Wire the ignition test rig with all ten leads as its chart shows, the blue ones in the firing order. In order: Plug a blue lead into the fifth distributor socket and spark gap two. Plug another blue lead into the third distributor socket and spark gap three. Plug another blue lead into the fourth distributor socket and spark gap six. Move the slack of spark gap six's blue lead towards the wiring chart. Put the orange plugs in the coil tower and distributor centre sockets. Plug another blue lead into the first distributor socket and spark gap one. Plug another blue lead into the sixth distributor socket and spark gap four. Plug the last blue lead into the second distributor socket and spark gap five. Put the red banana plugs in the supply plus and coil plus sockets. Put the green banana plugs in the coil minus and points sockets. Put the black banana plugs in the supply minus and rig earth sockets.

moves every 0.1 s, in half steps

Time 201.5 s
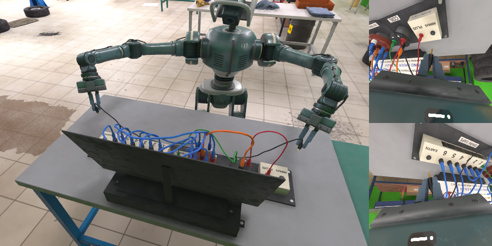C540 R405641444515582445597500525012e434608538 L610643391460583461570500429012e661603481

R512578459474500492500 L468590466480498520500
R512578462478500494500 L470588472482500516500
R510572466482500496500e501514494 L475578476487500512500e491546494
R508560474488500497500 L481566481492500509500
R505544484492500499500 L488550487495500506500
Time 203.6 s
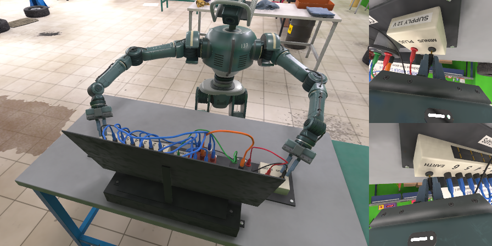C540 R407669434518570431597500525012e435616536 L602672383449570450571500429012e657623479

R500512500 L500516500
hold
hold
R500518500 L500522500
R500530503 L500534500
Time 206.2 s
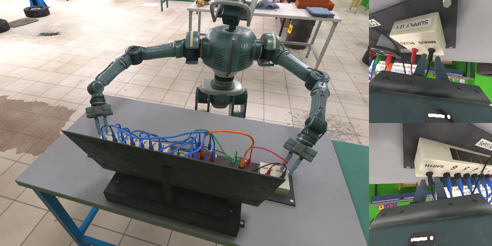C540 R407666438518571432597500525022e434616539 L604670386450570450571500429022e660622481

R490456540 L528456529
R488448548 L534450537
R489444555 L536442543
R494442559 L535442548
R501442562 L532442554
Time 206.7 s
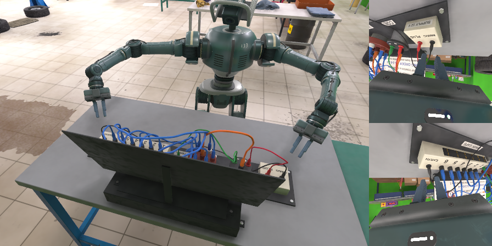C540 R404653451518571432597500525022e432612553 L613657396450570450571500429022e674615490

R505444561 L526444555
R510452555e501494532 L519452553e540474540
R511460546e503500548 L514460547
R510472535e503502538 L509470533
R507482522e502502523 L507482522
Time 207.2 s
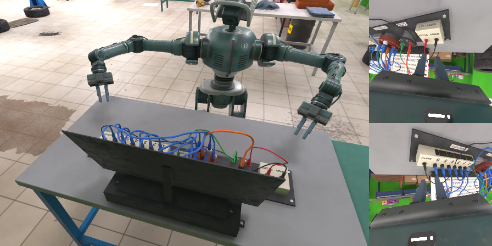C540 R407640465518571431597501525022e433612567 L618644409450570450571500429022e684610500

R502492509e500500510
R500498503e500500503 L500500503
Re500500500
L500500500499500498500
hold
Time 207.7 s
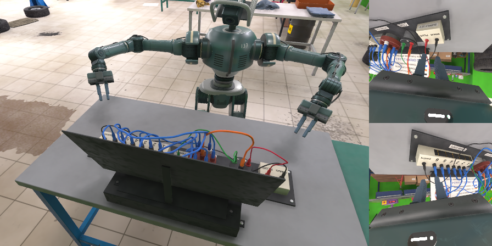C540 R407639466518571432597500526022e433612569 L618644410450571450571500429022e685609501

hold
hold
hold
hold
hold
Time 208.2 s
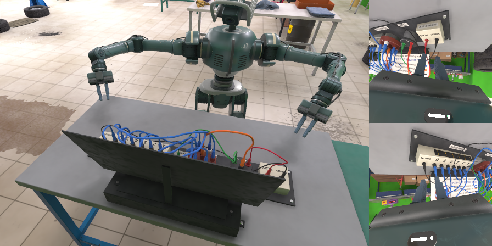C540 R407639466518571432597500526022e433612569 L618644410450571450571500429022e685609501

hold
hold
hold
hold
hold
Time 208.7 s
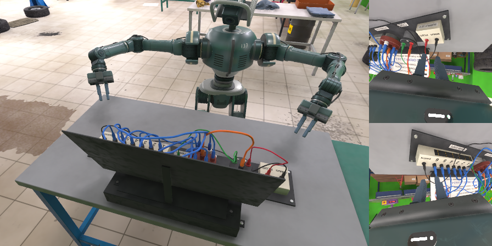C540 R407639466518571432597500526022e433612569 L618644410450571450571500429022e685609501

done
